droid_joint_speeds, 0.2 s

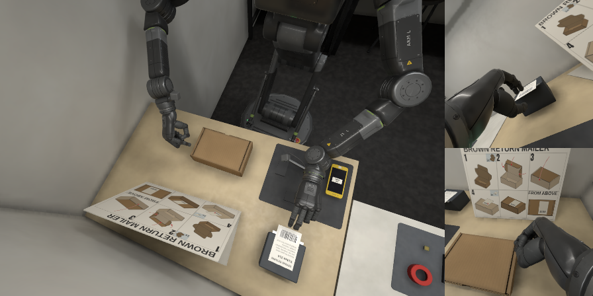R joints 69 41 -90 74 88 -28 41, 595 -153 922, -7 58 -81, 100 0 -9, 0, tips 25 48 82, 17 53 126, 6 44 79, -10 40 72, -23 38 67. L joints 43 37 -71 65 -56 -42 126, 662 304 885, 76 10 -64, -64 -9 -77, 28, tips 15 -25 125, 24 -68 125, 6 -68 126, -10 -40 66, -22 -39 59. Torso joints 385. Base. Camera 764 217 1637, -27 -31 -91, -50 86 -14

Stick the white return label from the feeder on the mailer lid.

[0.00, 0.00, 0.00, 0.00, 0.00, 0.00, 0.00, 1.00, 0.000, -0.002, -0.007, 0.000, 0.000, 0.000, -0.001, 0.002, -0.019, 0.000, 0.002, -0.022, 0.002, -0.007, -0.013, 0.00, 0.00, 0.00, 0.00, 0.00, 0.00, 0.00, 0.71, 0.000, 0.000, 0.000, 0.000, 0.000, 0.000, 0.000, 0.000, 0.000, 0.000, 0.000, 0.000, 0.000, 0.000, 0.000, 0.000, 0.000, 0.000, 0.00]
